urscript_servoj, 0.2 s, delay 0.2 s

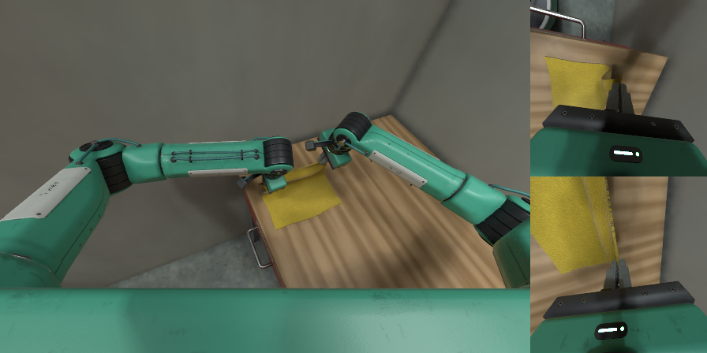R joints 47 40 -60 100 -130 78 -62, 626 -192 903, 30 13 -95, 87 37 33, 3. L joints 64 16 -90 100 46 -93 18, 543 -3 903, 31 12 -94, 87 37 33, 3. Torso joints 730. Base. Head 0 54. Camera 129 -1 1511, 58 0 -82, 0 -100 0
servoj([0.8244, 0.6951, -1.0481, 1.7508, -2.2728, 1.3568, -1.0784]) # right
rq_move(248) # right
servoj([1.1255, 0.2734, -1.5627, 1.7496, 0.7977, -1.6293, 0.3121]) # left
rq_move(248) # left
set_torso([0.730])
set_base([0.000, 0.000, 0.0000])
set_head([0.0017, 0.9504])

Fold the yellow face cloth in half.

servoj([0.7354, 0.7830, -1.0491, 1.8685, -2.3488, 1.2709, -1.0252]) # right
rq_move(255) # right
servoj([1.0881, 0.2300, -1.6163, 1.7912, 0.7107, -1.6776, 0.4042]) # left
rq_move(250) # left
set_base([0.000, 0.000, 0.0003])
